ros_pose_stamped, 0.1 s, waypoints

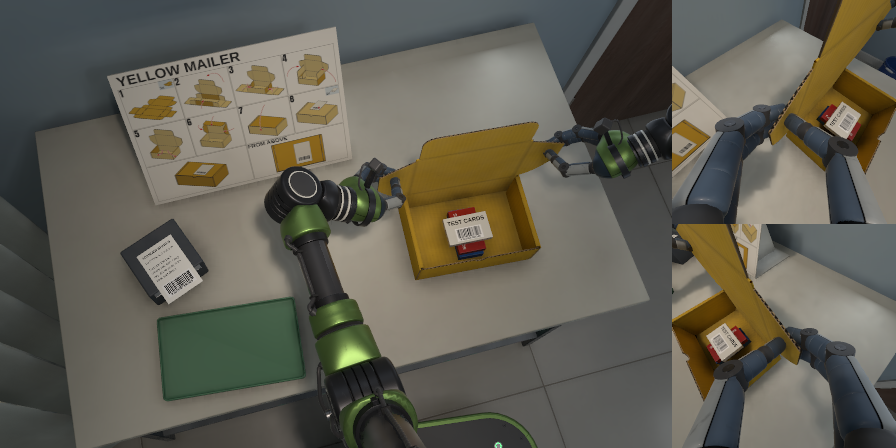R 649 -176 982, 44 65 -62, 83 -56 0, 2, tips 0 -6 145, 12 8 147, -12 18 146. L 633 135 983, 52 -59 -62, -75 -67 0, 0, tips 0 9 144, 12 -4 145, -12 -11 147. Base. Camera 158 316 2144, 33 -6 -94, -14 -99 1
right_pose: {position: {x: 0.6493, y: -0.1759, z: 0.9820}, orientation: {x: -0.796, y: -0.420, z: -0.386, w: 0.204}}
right_gripper: {position: 0.0023}
right_thumb: {thumb_x: 0.0000, thumb_y: -0.0063, thumb_z: 0.1450}
right_index: {index_x: 0.0115, index_y: 0.0082, index_z: 0.1466}
right_middle: {middle_x: -0.0115, middle_y: 0.0178, middle_z: 0.1464}
left_pose: {position: {x: 0.6328, y: 0.1348, z: 0.9835}, orientation: {x: 0.821, y: -0.367, z: 0.398, w: 0.181}}
left_gripper: {position: 0.0000}
left_thumb: {thumb_x: 0.0000, thumb_y: 0.0085, thumb_z: 0.1444}
left_index: {index_x: 0.0115, index_y: -0.0045, index_z: 0.1450}
left_middle: {middle_x: -0.0115, middle_y: -0.0113, middle_z: 0.1469}
base: {forward: 0.0000, left: 0.0000, turn_left: 0.000}

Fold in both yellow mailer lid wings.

right_pose: {position: {x: 0.6269, y: -0.1723, z: 0.9791}, orientation: {x: -0.820, y: -0.350, z: -0.423, w: 0.162}}
right_gripper: {position: 0.0004}
right_thumb: {thumb_x: 0.0000, thumb_y: 0.0082, thumb_z: 0.1383}
right_index: {index_x: 0.0115, index_y: -0.0036, index_z: 0.1412}
right_middle: {middle_x: -0.0115, middle_y: 0.0063, middle_z: 0.1421}
left_pose: {position: {x: 0.6109, y: 0.1290, z: 0.9798}, orientation: {x: 0.841, y: -0.297, z: 0.431, w: 0.134}}
left_gripper: {position: 0.0007}
left_thumb: {thumb_x: 0.0000, thumb_y: -0.0080, thumb_z: 0.1362}
left_index: {index_x: 0.0115, index_y: 0.0062, index_z: 0.1394}
left_middle: {middle_x: -0.0115, middle_y: 0.0069, middle_z: 0.1393}
base: {forward: -0.0001, left: 0.0003, turn_left: 0.000}
